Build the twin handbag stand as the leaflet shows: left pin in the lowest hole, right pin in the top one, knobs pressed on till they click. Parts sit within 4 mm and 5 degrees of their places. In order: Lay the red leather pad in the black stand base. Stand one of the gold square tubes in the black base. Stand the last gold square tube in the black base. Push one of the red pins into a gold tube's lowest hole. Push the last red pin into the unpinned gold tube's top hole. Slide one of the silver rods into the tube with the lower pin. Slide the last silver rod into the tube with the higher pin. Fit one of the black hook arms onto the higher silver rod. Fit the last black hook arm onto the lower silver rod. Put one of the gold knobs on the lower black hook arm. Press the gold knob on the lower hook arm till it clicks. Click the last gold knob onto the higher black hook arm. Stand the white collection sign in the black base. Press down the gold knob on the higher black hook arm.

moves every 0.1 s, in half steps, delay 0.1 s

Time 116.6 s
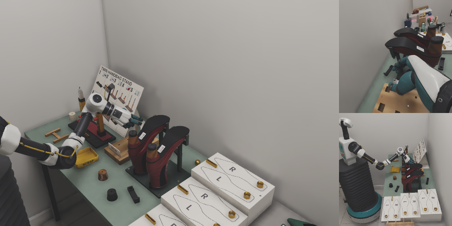C531 R460716595556565552568500427037t515521624i524573626m507573625r490540566l479539560e387716521

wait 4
R498514499
R498534499
R496550498
R497550497t500505500i500494500m500495500
R497544497
R496534498t500505500i500494500m500495500
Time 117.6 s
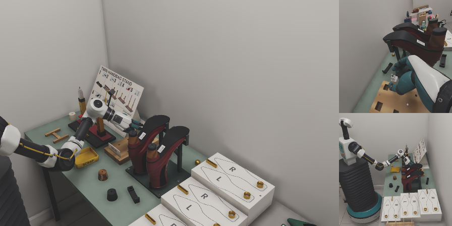C531 R460723595556565552568500427037t515521624i524573626m507572625r490540566l479539560e385718519

R498518499t500504500i500494499m500495500
Rt500503500i500494500m500495500
R498498499501500498500t500503500i500495500m500495500
Rt500504500i500495500m500495500
Rt500504500i500494500m500495500
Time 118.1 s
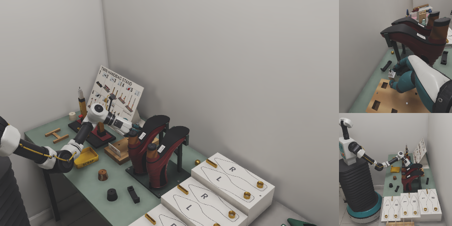C531 R460730595556564552568500427019t515528624i524562626m507563625r490540566l479539560e384719518

Rt500499500i500499500m500495500
Rt500504499i499498499m500499499l500500499
Rt501511497i499496498m499497498r500500497l500501498
Rt501518495i499493497m499495497l501500497
Rr500500497l501501497
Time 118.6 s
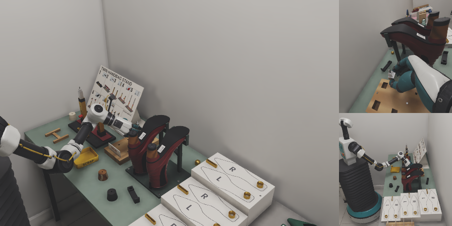C531 R460730595556564552568500427016t515528624i523559626m507560625r490540566l479539559e384719518

Ri499492497m500493497r500500497
R497484497r500500497l501500498
R497464497r500500497l500500498
R498442499r500500497l500500498
R496424500
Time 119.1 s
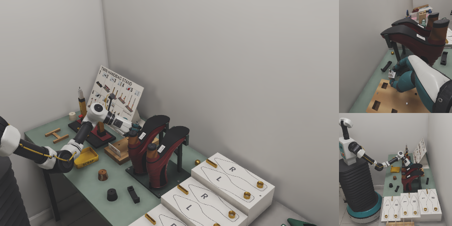C531 R460728595556564552568500427014t515530624i524559625m506560625r490540561l479540555e385719518

R482416506r500501497l500501498
R463416515
R443420528
R428424538501502498500r499501499l500501498
R420424543
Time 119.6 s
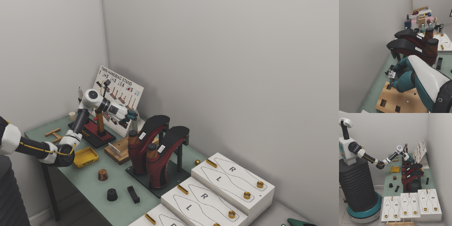C531 R454710598556564552568500427014t515530624i524559625m507560625r491541557l479541552e383715525

R415424545
R415426545t502516495r500501499
R415430543500498500500
R413432542
R412432542
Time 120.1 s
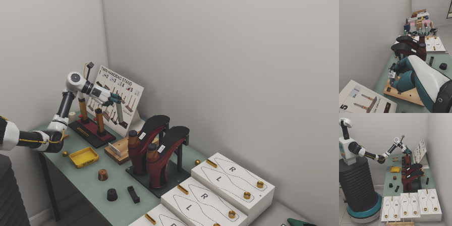C531 R434692609557564552568500426014t515530624i524559625m507560625r490542556l478542551e368708541

R412434542
R414438540500498500500
R422448537
R436460530
R452482521502498501500
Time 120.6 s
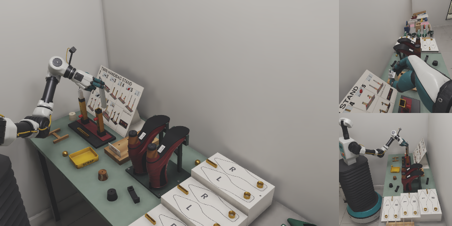C531 R413678619556564552568500427014t515530624i524559625m507560625r490543556l478542551e353697552

R469504513
R482518508
R492520503
R496516498
R497510497t503516496
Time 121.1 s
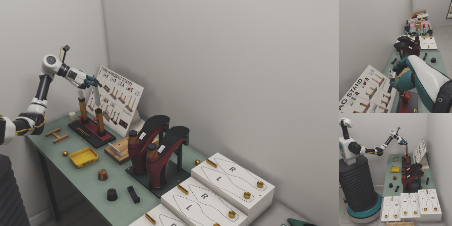C531 R406678623555564553569500428014t515530624i524559625m507560625r490543556l478542551e348696553

R497504497
hold
hold
hold
hold
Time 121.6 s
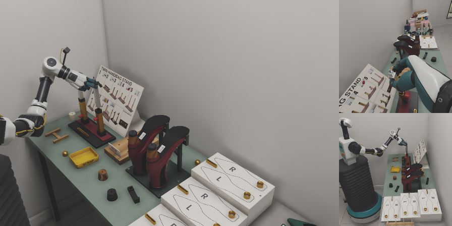C531 R406681623555564553569500428014t516530625i524559625m507560625r490543556l478542551e348697553

hold
hold
hold
R499504497501500503500
R499510497500502504500
R500510496500502504500
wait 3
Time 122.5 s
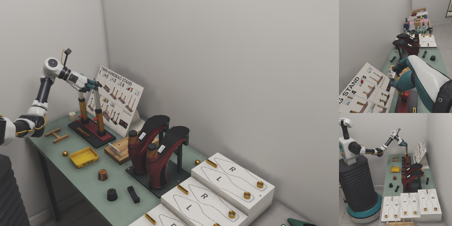C531 R407683622554565553568502427014t516530625i524559625m507560625r490543556l478542551e348697552

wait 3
R496500498
R496504498
R496508498
R496506498
hold
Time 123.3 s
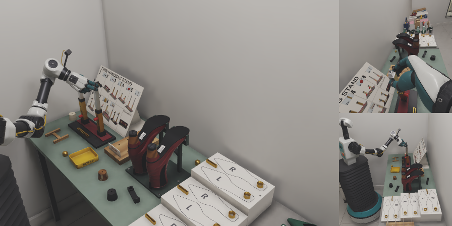C531 R407684622554565553568502427014t516530625i524559625m507560625r490543556l478542551e348698552

R499498497
R499496497
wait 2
R496508498
R496524498
R496538498
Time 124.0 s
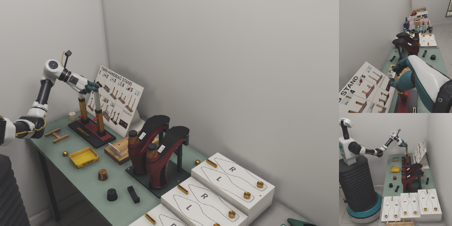C531 R407686623554565553568502427014t516530625i524559625m507560625r490543556l478542551e348699551

R497540497
R497534497
R497524497
hold
hold
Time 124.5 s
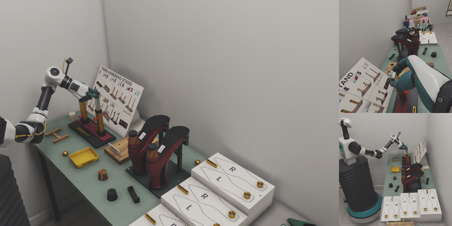C531 R407696622554565553568502427014t516530625i524559625m507560625r490543556l478542551e347703548

R498496499
hold
hold
Rt501508498i499496499m500496499
R497498497t499500500i500499500m500499500
Rt500498500i500502500m500502500
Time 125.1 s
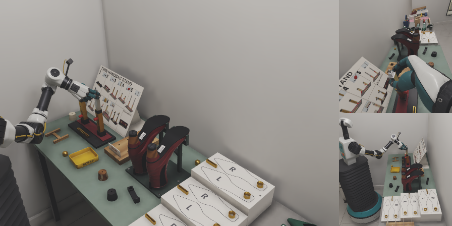C531 R407696623554565553568502427015t516530625i524559625m507560625r490543556l478542551e347703548

Rt500496500i500504500m500504500
R498498499t500493500i500510500m500510500r500499502l500499501
Rt500494500r500497503l500498505
Rt500497500r500498506l500499504
Rm500501500r500499504l501498504
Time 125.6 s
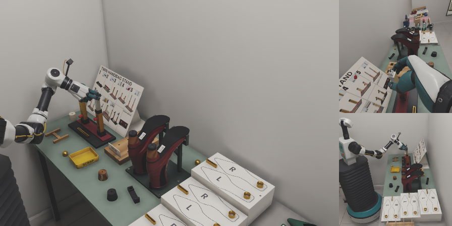C531 R407697623554565553568502427032t515523625i524569625m507570625r490540558l478540554e347704548

Rt500501500l501499504
Rr500500502l501499504
Rr500500502l500501503
Ri499500500r500500502l500500502
Rr500500502
Rr500500502
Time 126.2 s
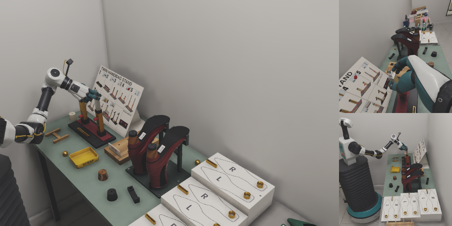C531 R407696623554565553568502427032t515523625i524570625m507570625r490540564l478539560e348704548

Rr500500502
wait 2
R497478497
R497456497t500502500
R496430498t500507498i500497499m499497499r500500499l500500499
R498420499t500503500i500497500m500497500r500501500l501500500
R507426494499500502500t500505499m500497499r500500499l501500499
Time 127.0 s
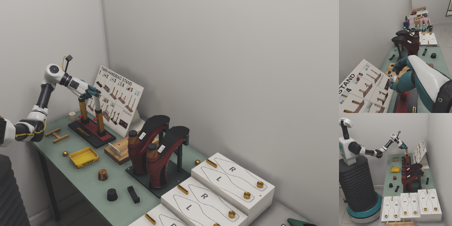C531 R407690622554565553568502427029t515526624i523569625m506569625r490540566l478539560e348701550

R518444488498500504500t500510498i500496499m500496499r500500497l501501498
R534470480499500508500t500498500i501500500m500500501r500500501l500501500
R553494472499500513500i500501500m500501501l500500501
R570520466498502516500r500500502
R583538461497502518500m500501500
